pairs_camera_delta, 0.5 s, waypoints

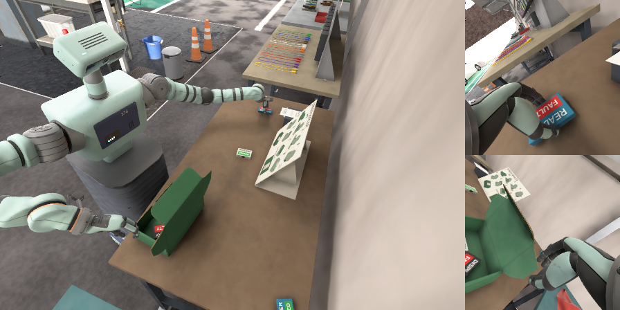R -296 223 678, 25 66 71, 97 -19 -16, 26, tips 12 20 105, 18 59 105, 3 58 105. L 210 -288 1503, 21 73 66, -27 69 -67, 46, tips 13 -10 105, 17 -68 105, 3 -69 105. Base. Camera 1695, 4 -69 -72

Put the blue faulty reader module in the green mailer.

R: position x=+0 y=+0 z=+0 rotation rx=+0.1 ry=+0.0 rz=+0.0 grip=+1 thumb thumb_x=+0 thumb_y=+0 thumb_z=+0 index index_x=+0 index_y=+0 index_z=+0 middle middle_x=+0 middle_y=+0 middle_z=+0 | L: position x=-22 y=-6 z=-84 rotation rx=-0.4 ry=+7.4 rz=+7.6 grip=-15 thumb thumb_x=+3 thumb_y=-38 thumb_z=-11 index index_x=+0 index_y=+26 index_z=-6 middle middle_x=+0 middle_y=+13 middle_z=-3 | base forward=+0 left=+0 turn_left=+0.0
